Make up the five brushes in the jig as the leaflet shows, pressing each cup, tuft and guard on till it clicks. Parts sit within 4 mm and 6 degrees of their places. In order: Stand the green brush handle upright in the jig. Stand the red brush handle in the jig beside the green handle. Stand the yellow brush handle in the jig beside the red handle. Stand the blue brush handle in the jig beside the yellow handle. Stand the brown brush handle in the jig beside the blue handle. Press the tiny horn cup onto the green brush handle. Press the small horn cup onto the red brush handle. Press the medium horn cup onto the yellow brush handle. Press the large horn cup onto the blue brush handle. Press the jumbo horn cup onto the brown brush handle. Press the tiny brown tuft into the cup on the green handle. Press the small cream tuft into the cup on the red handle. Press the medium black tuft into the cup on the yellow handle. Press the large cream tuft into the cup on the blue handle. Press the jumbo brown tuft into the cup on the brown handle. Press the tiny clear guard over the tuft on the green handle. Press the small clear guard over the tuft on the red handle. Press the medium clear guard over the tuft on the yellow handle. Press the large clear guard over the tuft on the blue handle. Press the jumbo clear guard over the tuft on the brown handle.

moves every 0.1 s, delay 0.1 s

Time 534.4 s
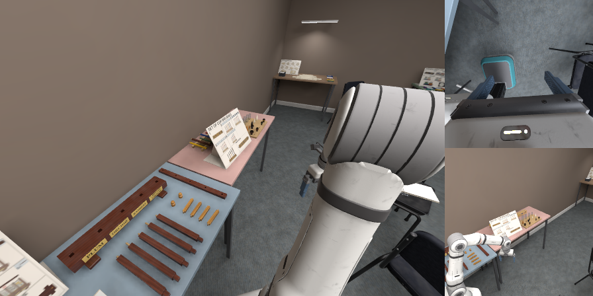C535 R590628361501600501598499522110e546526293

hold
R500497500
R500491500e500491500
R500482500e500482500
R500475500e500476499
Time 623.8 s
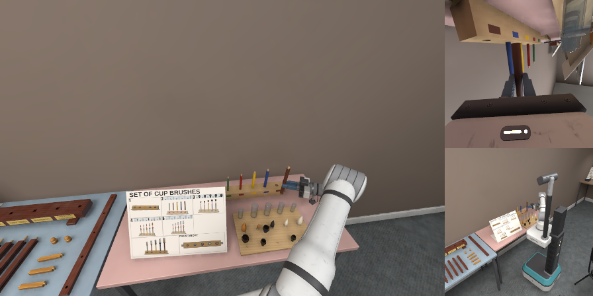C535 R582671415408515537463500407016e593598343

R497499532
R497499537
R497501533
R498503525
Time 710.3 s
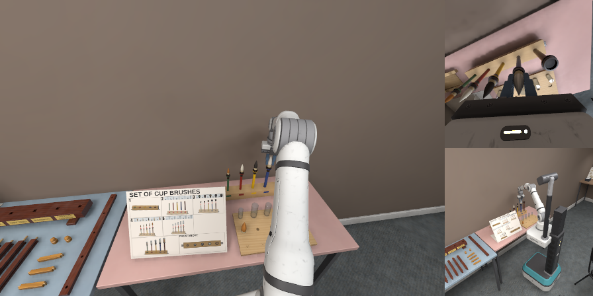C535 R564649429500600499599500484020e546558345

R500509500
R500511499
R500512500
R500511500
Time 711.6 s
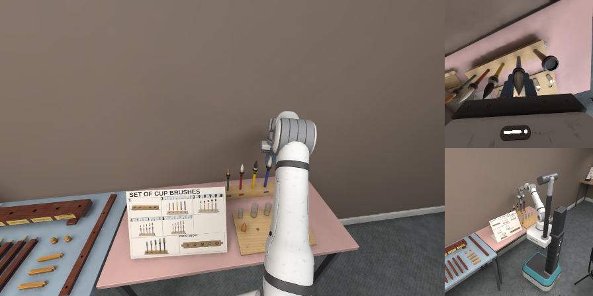C535 R564649429500600499599500484020e546558345

R500502499
R500504499500500500511
hold
R500501500
hold
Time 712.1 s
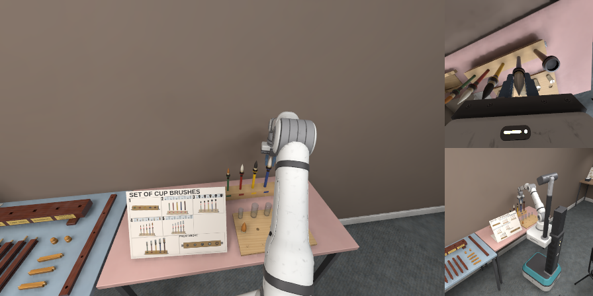C535 R564650429500600499599500484031e546559345

hold
hold
hold
R498494489500500500510
R495489477
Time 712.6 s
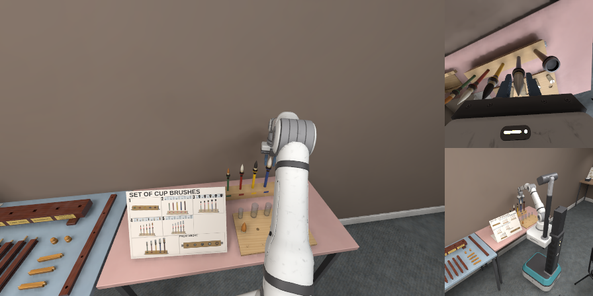C535 R564650429500600499599500484031e546558344

R489492464
R481502457
R473515452
R468523449
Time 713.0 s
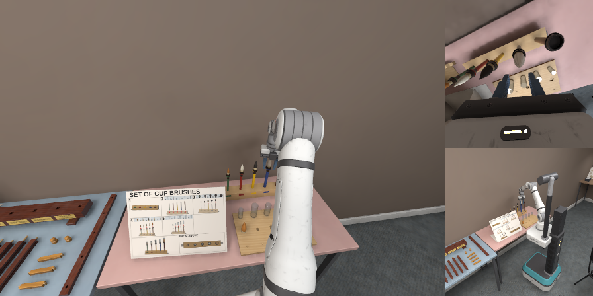C535 R559649415500600499599500484041e542546333

R466528447500500500500
R466529447
R466529447
R466528447
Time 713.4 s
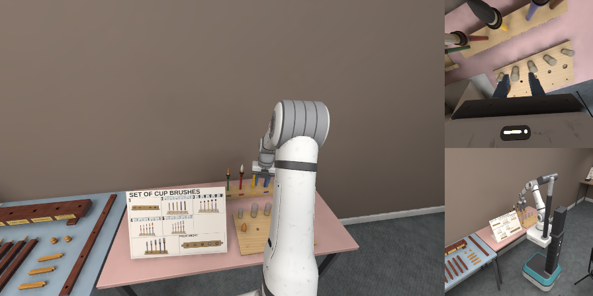C535 R545660393500600500599500484041e536539325

R468527450
R470527454
R474526460500500500500
R478526466
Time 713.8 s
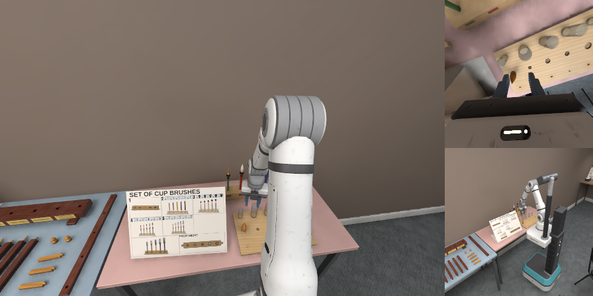C535 R534671376500600500599500484041e532537322

R486523477
R492519488
R497511496
hold
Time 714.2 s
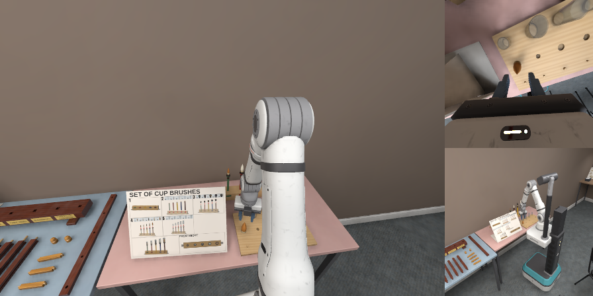C535 R527681365500600500599500484041e528539326

hold
hold
hold
R499510501
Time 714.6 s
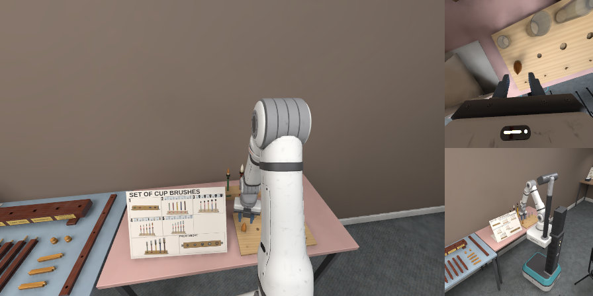C535 R527681365500600500599500484041e528539326

R498521501
R498531501
R499533501
R500531500
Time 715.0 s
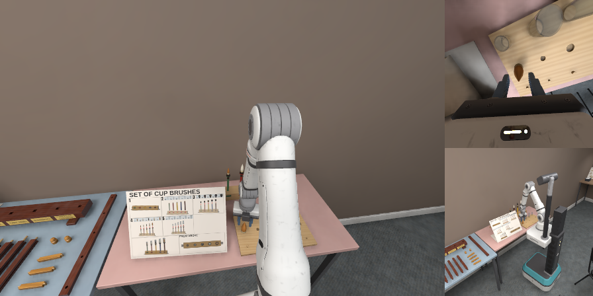C535 R526690366500600500599500484041e528544332

R500526500
R500517500
R500509499
hold
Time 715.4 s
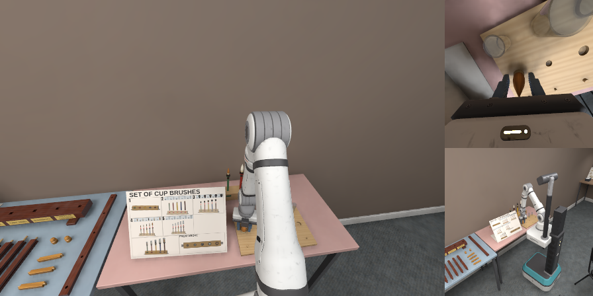C535 R526699366500600500599500484041e527552340

hold
hold
R500500500500500500460
hold
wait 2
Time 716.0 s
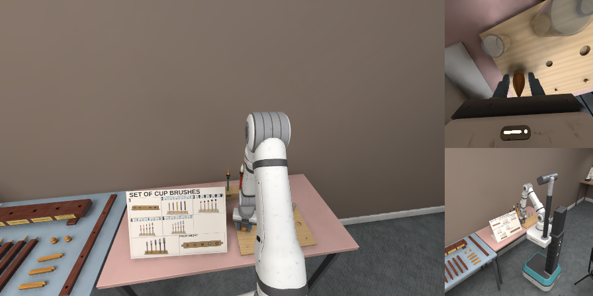C535 R526700366500600500599500484032e527552341

hold
hold
hold
hold
R501487500
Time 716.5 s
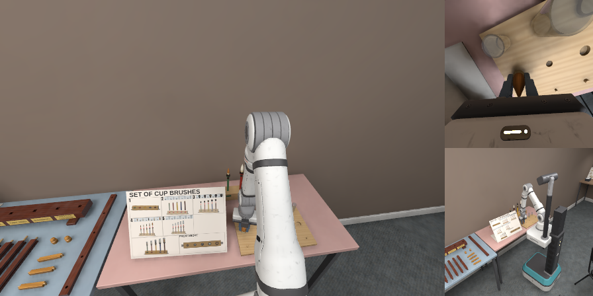C535 R526700366500600500599500484023e527552341

R503474501
R509461506
R516456512
R524455520
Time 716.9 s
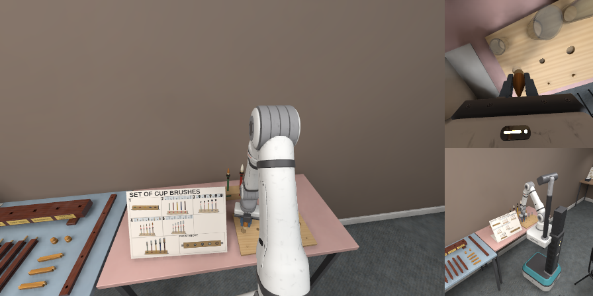C535 R529689367500600500599500484023e529546335

R531456523
R537456529
R540455533
R542455536500500500500
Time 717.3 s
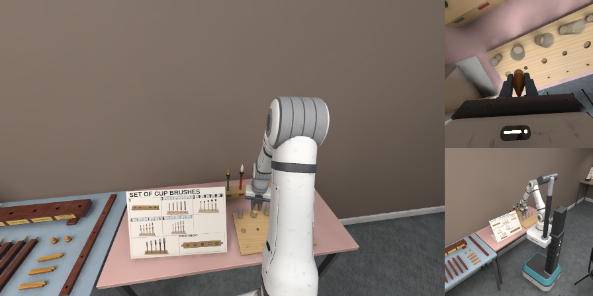C535 R542670377500600500599500484023e535538324

R542457538
R542460541
R541463544
R539466548
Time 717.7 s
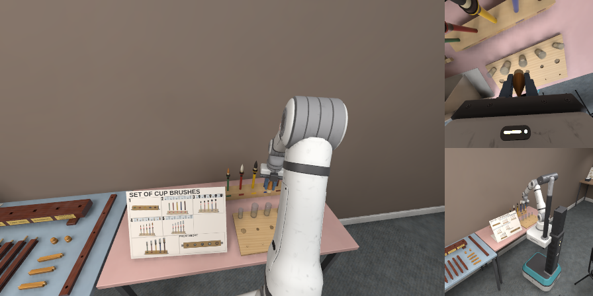C535 R558653393500600500599500484023e542537322

R538471551
R535477555
R532483557
R527489553
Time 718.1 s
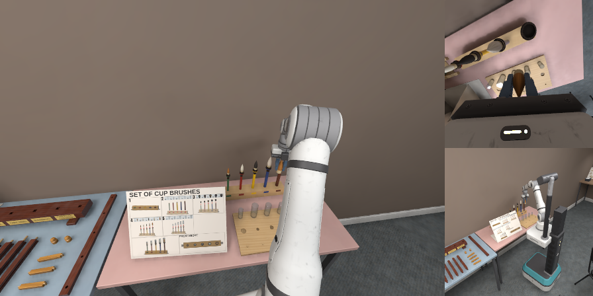C535 R575641417500600499599500484023e550549335

R524494546
R517501533
R510507521
R504507509
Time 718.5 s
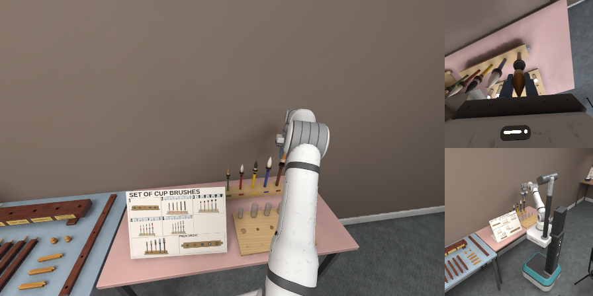C535 R582640431500600499599500484023e554560344

hold
hold
hold
hold
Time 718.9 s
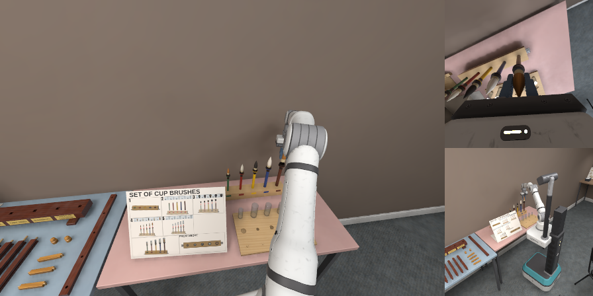C535 R583641432500600500599500484023e555563346

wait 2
R499503499
R499507499
R499509499499500500500
R500509500
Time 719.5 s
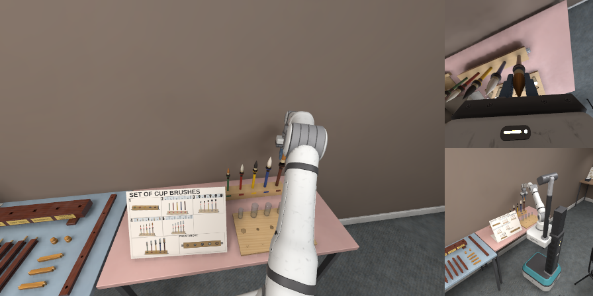C535 R582642432500600500599500484023e555563346

R500508500
R500508500
R500508499
R500509499
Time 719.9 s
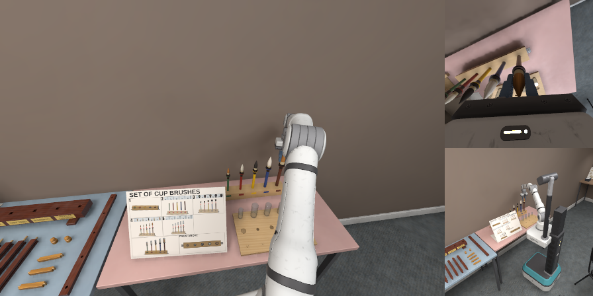C535 R582646432500600499599500484023e555564347

R500509500
R500511500
R500512500
R500510500
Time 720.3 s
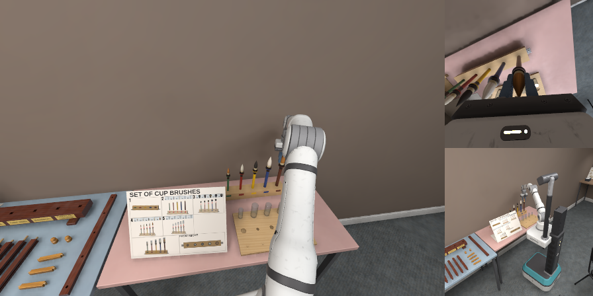C535 R582647433501600500599499484023e555565348

R500505500
R500500500
R500497500
R500495500
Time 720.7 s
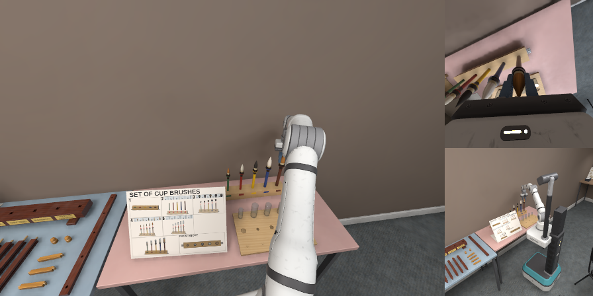C535 R582647432500600499599499484023e555564347

hold
hold
hold
hold
hold
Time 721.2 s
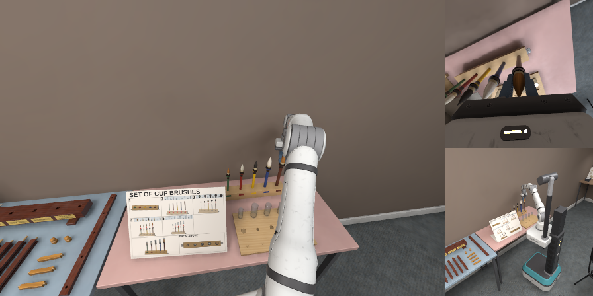C535 R582646432500600499599499484023e555564347

R500502499
R500504499500500500511
hold
hold
hold
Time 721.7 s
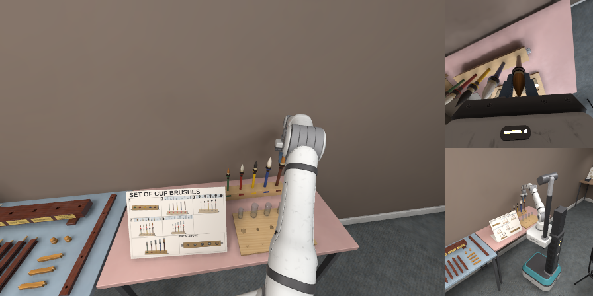C535 R582647432501600499599499484029e555564347

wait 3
R500500500
hold
hold
R498494491500500500505
R497490480
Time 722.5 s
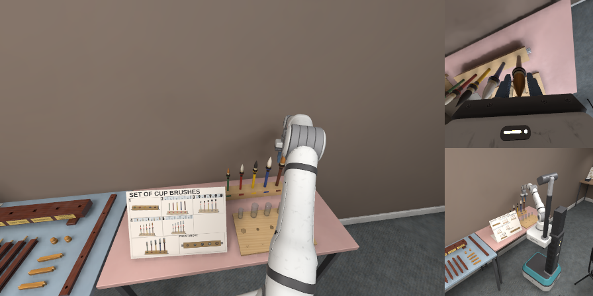C535 R582647432500600499599499484034e555564347

R501492467
R506502460
R513519458500500501500
R518532458
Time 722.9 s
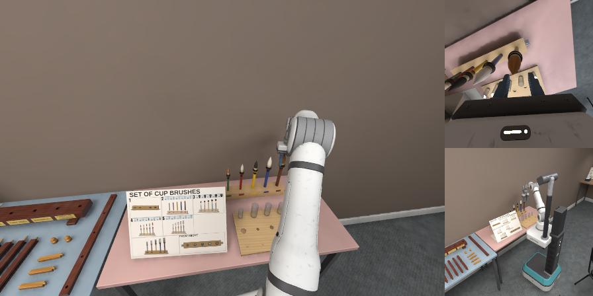C535 R583646419500600499599499484039e555553337

R520543460
R519547463
R516548468
R513546473
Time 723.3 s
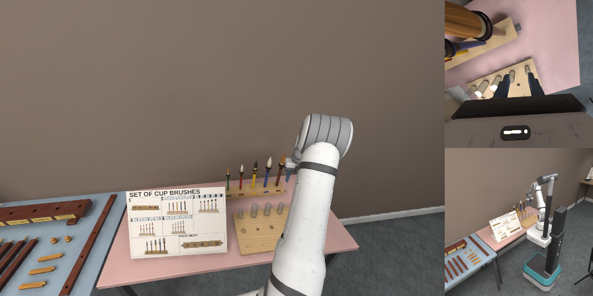C535 R591664403500600499599500484039e561553335

R511542479
R508537483501500499500
R505529489
R502521494
